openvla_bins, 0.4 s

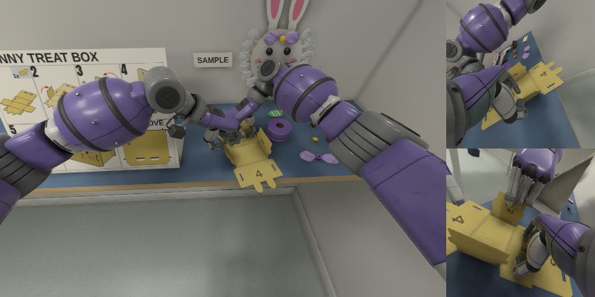R 53 -28 557, 6 75 66, -97 21 -15, 30, tips 15 16 107, 16 78 107, 6 43 74, -10 40 66. L 8 -3 466, 7 64 77, -95 27 -14, 6, tips 17 -32 103, 18 -64 108, 6 -43 74, -10 -40 66. Base. Head 1 49. Camera 398, 0 -66 -75

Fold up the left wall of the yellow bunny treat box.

128 128 128 128 128 128 82 129 128 128 128 128 128 128 128 128 128 128 128 156 124 130 145 147 108 13 128 129 129 128 128 128 128 128 128 128 128 128 128 128 128 128 128
